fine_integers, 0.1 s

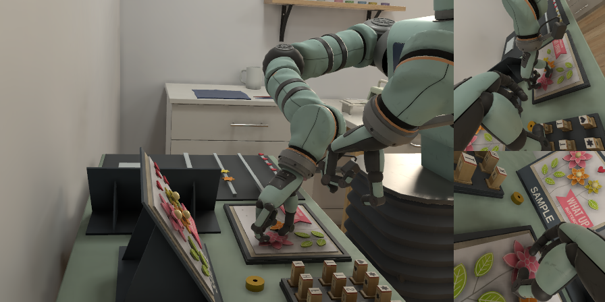R 452 221 812, 1 0 -100, 87 50 1, 12, tips 14 22 90, 14 57 91, 5 37 55. L 397 360 935, 0 0 -100, -47 88 0, 25, tips 13 -13 91, 13 -65 92, 6 -36 63. Base. Camera 658 920 1152, -17 -95 -26, -99 16 5
45238,22095,81234,15704,27164,72,1206,1405,2213,9042,1437,5676,9140,536,3682,5513,39692,35977,93515,-7681,30434,-14,2548,1295,-1267,9095,1328,-6539,9155,559,-3613,6252,0,0,0

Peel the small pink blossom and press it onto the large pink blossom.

45309,22016,81007,15726,27166,56,1246,1400,2099,9043,1428,5773,9140,535,3655,5524,39738,35992,93486,-7684,30440,-3,2557,1291,-1275,9095,1331,-6544,9151,560,-3614,6263,-8,-10,0
